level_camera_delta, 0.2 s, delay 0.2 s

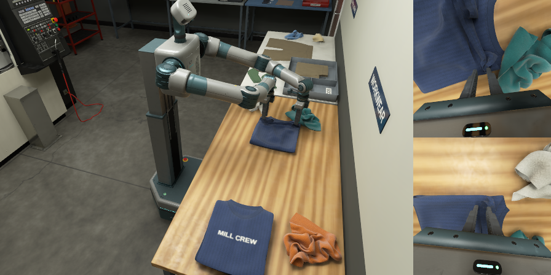R 366 1047 1501, 1 100 3, 51 -3 86, 25. L 563 1049 1434, 1 100 3, 51 -3 86, 27. Base. Camera 1941, -1 63 77, 100 2 0

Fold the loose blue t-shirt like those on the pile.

R495500475499539501507 L490499478499539501505 B500500500
